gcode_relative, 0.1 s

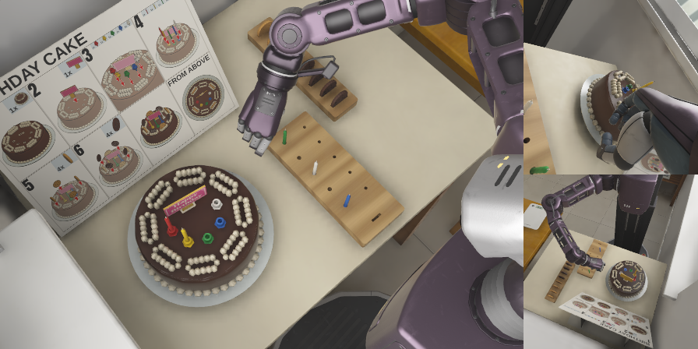R 450 -98 124, 10 11 -99, -44 90 6, 7, tips 14 25 91, 15 53 92, 6 36 63, -8 33 56, -18 33 50. Base. Camera 140 213 991, 28 -28 -92, -72 -70 -1

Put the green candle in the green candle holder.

G91 G1 X3.2 Y-15.4 Z-7.5 A0.6 B-0.3 C-0.4 S6.4
